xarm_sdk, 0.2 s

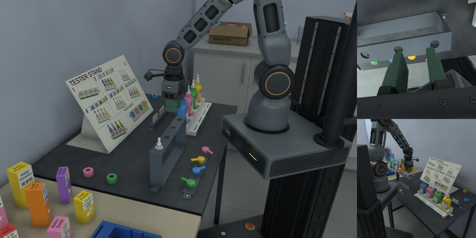R 364 -123 194, -1 0 -100, -58 -81 1, 30. Base. Camera 662 788 609, -30 -85 -44, -95 32 2
arm.set_servo_cartesian([363.7, -122.8, 193.9, 179.6, 0.1, -35.5])
arm.set_gripper_position(268)
base.move(0.0, 0.0, 0.0)

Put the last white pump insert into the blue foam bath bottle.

arm.set_servo_cartesian([394.2, -73.3, 192.8, 180.1, 0.3, -35.5])
base.move(-0.1, 0.0, 0.0)
